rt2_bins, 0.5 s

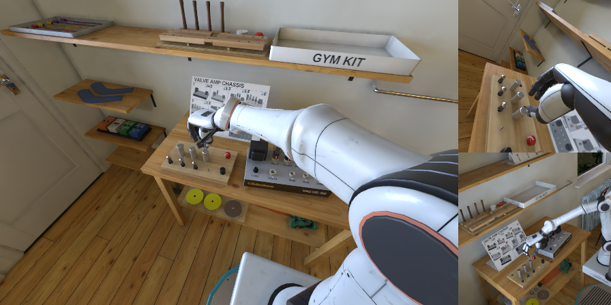R 482 463 174, 16 16 -97, 46 86 22, 27, tips 21 42 176, 34 91 178, 9 91 178, -14 57 94, -30 56 84. Base. Head 19 47. Camera 16 183 680, 64 22 -73, 32 -95 0

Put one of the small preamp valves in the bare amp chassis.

0 103 211 104 113 141 169 204 128 128 128 128 128 128 128 128 128 128 128 128 128 128 128 128 128 128 128 128
